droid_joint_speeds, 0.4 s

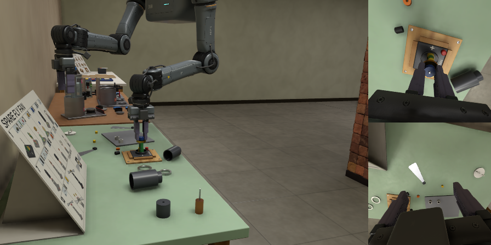R joints 29 -15 -24 67 0 -100 28, 541 22 259, 0 0 -100, 0 -100 0, 94. L joints -14 -3 -1 97 24 -82 50, 334 255 86, 0 0 -100, -96 28 0, 22. Torso joints 626. Base. Camera 960 1319 438, -60 -76 -23, -79 61 3

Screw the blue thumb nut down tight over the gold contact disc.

[0.00, 0.00, 0.00, 0.00, 0.00, 0.00, 0.00, 0.00, -0.04, 0.10, 0.11, 0.03, -0.97, -0.01, -1.12, 1.00, 0.000, 0.000, 0.000, 0.000]
